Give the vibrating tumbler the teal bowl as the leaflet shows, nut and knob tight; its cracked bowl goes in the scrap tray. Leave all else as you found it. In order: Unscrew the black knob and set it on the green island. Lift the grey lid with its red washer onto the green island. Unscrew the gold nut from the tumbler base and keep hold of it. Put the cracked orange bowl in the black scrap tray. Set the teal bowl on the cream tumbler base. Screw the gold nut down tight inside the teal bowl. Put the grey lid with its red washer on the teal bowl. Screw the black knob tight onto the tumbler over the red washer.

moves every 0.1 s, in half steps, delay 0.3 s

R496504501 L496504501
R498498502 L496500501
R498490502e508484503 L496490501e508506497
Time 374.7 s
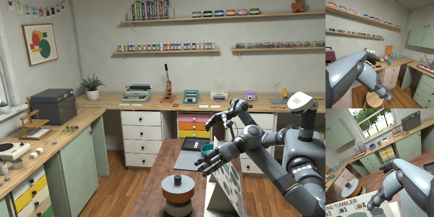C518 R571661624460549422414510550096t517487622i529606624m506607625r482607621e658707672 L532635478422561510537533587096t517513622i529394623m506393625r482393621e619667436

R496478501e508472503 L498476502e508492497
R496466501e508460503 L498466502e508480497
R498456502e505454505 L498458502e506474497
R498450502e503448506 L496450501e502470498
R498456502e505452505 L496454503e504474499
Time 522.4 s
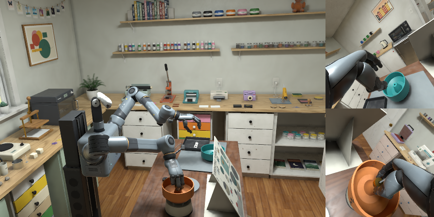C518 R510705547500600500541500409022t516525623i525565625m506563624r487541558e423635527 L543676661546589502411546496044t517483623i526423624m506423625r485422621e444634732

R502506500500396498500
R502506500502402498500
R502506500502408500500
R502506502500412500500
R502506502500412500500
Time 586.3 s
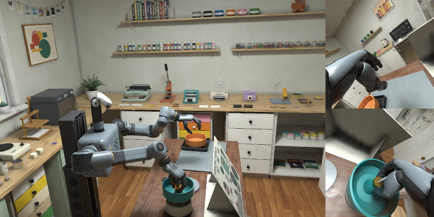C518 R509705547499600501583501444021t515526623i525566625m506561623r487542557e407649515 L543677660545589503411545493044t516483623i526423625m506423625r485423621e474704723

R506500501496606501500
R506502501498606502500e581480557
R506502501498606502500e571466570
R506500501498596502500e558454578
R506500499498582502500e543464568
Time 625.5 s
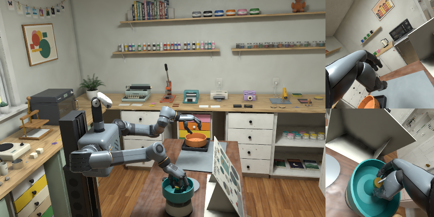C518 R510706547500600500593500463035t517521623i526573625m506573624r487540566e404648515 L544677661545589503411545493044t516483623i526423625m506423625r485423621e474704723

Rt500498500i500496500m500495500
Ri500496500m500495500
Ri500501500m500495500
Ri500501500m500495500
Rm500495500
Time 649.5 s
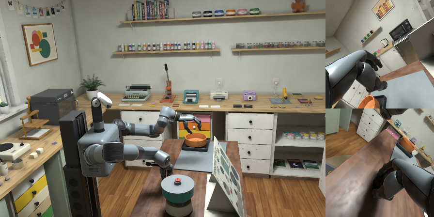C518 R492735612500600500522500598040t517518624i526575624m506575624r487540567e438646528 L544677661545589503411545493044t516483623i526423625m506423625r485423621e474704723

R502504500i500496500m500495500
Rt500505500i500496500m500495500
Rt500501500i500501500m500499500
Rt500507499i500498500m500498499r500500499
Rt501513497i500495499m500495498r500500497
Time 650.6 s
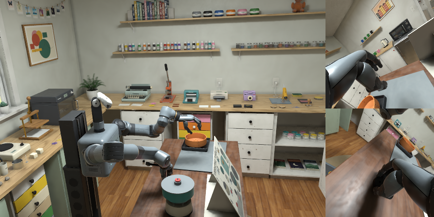C518 R492735612499600500522500598026t517525623i526569625m506567624r487540564e438645529 L544677661545589503411545493044t516483623i526423625m506423625r485423621e474704723

R500420502r500500497
R500406502e468476496
R500398502e468472500
R500392502r500501499e472476500
R498390502502498502500e476478501
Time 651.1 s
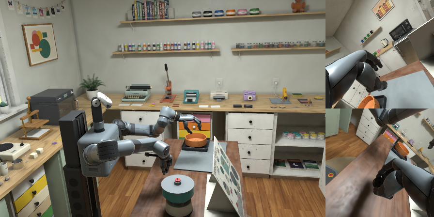C518 R492718612500600500522500598026t516525623i525569625m506567624r487540559e432642526 L544677661545589503411545493044t516483623i526423625m506423625r485423621e474704723

R501392492e479480503
R507396477t502516496r500501499e480486501
R513418451e479496493
R521452422e478508485
R527478401500498500500e478516481
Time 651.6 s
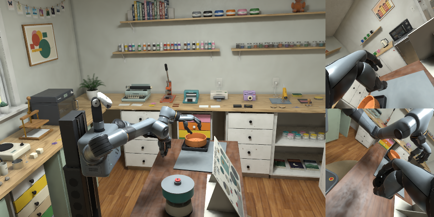C518 R492689611500600500521500598026t516525623i525569625m506567624r487541558e425636526 L544677661545589503411545493044t516483623i526423625m506423625r485423621e474704723

R529494391e482518481
R529500391e486518484
R528502395e493514489
R528502395e497512494
R528500395e504510497
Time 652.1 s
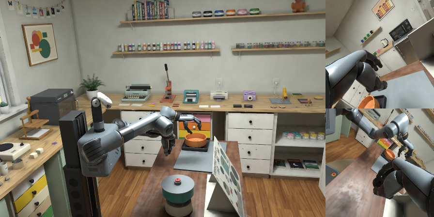C518 R499679588500600501521499598026t517525623i525569625m506567624r487542557e419639522 L544677660545589503411545493044t516483623i526423625m506423625r485423621e474704723

R528500395e510508499
R526502399498498500500
R521506416
R517510436
R511516461
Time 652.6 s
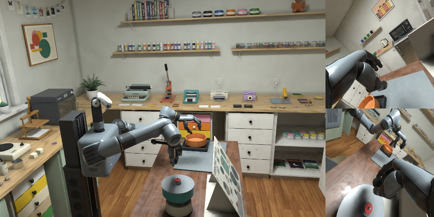C518 R507678560500600500521500598026t517525623i525569625m506567624r487542557e418643520 L544677661545589503411545493044t516483623i526423625m506423625r485423621e474704723

R506520483
R503518496
R500512502
R500508502
hold
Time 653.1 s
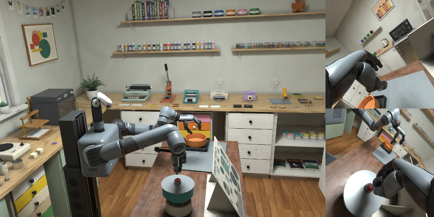C518 R510681547500600500520500598026t517525623i525569625m506567624r487542557e421645520 L544677661545589503411545493044t516483623i526423625m506423625r485423621e474704723

hold
hold
R500510500
R500520500
R500526500
R498528498
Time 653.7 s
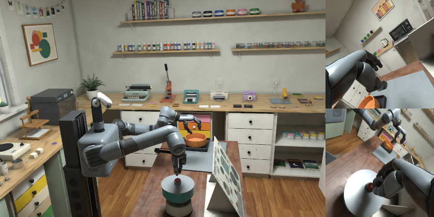C518 R510683547500600500520500598026t517525623i525569625m506567624r487542557e421646520 L544677661545589503411545493044t516483623i526423625m506423625r485423621e474704723

R500526498
R500520500
R500516502
R500514502e500494502
R500512502
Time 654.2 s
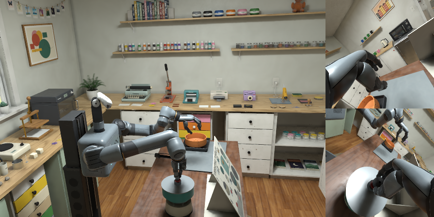C518 R510689547500600500520500598026t517525623i525569625m506567624r487542557e421647519 L544677661545589503411545493044t516483623i526423625m506423625r485423621e474704723

R500512500
hold
R500504498
hold
hold
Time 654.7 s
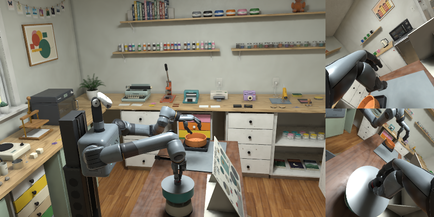C518 R510691547500600500520500598026t516525623i525569625m506567624r487542557e420647519 L544677661545589503411545493044t516483623i526423625m506423625r485423621e474704723

R500504498500528500500
R500504498500558502500
R500504498500582502500
R500506498500598502500
R500506498500604500500
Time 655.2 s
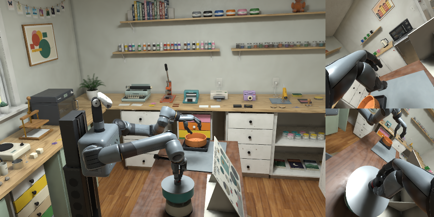C518 R510691547500600500533500594026t517525623i525569625m506567624r487542557e419647518 L544677661545589503411545493044t516483623i526423625m506423625r485423621e474704723

R500504498500602500500
R500506498500598500500
R500504498500598500500
R500504498498600500500e505488505
R500504498498606500500
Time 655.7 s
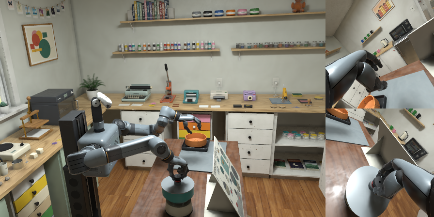C518 R510691547498600500594501535026t517525623i525569625m506566624r487542557e402649514 L544677661545589503411545493044t516483623i526423625m506423625r485423621e474704723

R498502498498610500500
R498500498500608500500
R498498498500606500500e576458534
R498498500498608502500
R498496500498606502500
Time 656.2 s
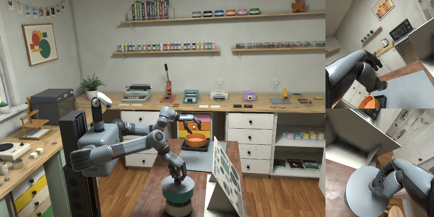C518 R510691547500600501583501444026t517525623i525569625m506566624r487542557e406647515 L544677661545589503411545493044t516483623i526423625m506423625r485423621e474704723

R498494500500606502500e579468555
R498494500500606502500e570456568
R498494502500606502500m500494498r500501499e561442585
R498492502500596500500e549442589
R498490502498580500500e537462572
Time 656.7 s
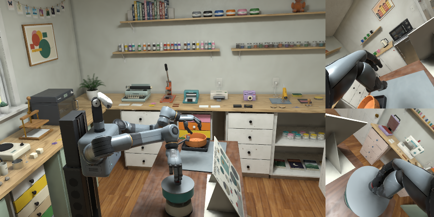C518 R510691547500600501498501400026t517524624i525568625m506565624r487542557e427638527 L544677661545589503411545493044t516483623i526423625m506423625r485423621e474704723

R498488502498552500500e525486542
R498490500500522500500
hold
hold
Rt503516496
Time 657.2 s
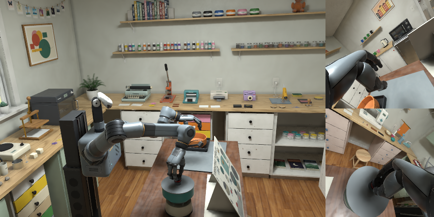C518 R510691547500600500434500425026t516524624i525568625m506566625r486543556e439628545 L544677660545589503411545493044t516483623i526423625m506423625r485423621e474704723

R498496500500496498500t501508499i500497499m500497499
R498496500500494498500t500499500i500501500m500501500
R498498500500482498500
R498502500500464500500t500499500i500502500m500502500
R498508500500434500500t500498500i500502500m500502500
R500508498500408500500t500497500i500503500m500504500e441496456
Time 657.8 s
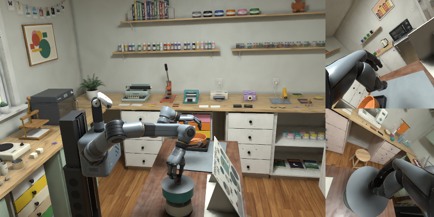C518 R510690547500600500435500424027t516523624i525568625m506566625r486543556e439628545 L544677661545589503411545493044t516483623i526423625m506423625r485423621e474704723

R500506500500396498500t500495500i500505500m500508500r500498504e429502446
R500506500500394498500i500504500m500506500r500499505
R500508500500392498500t501499500i500502500r500500506
R500506500500392500500t501501500r500499506
R500504498500394500500t501502500r500499505
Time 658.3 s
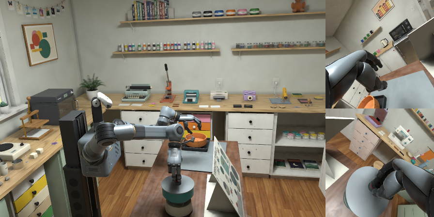C518 R510690547500600500495500400036t516519624i526573625m506571625r487542557e428628535 L544677661545589503411545493044t516483623i526423625m506423625r485423621e474704723

R502504498502394498500r500499504
R502504500502392498500t500501500
R502506500502394498500
R502504500502396498500
R502504500502402498500
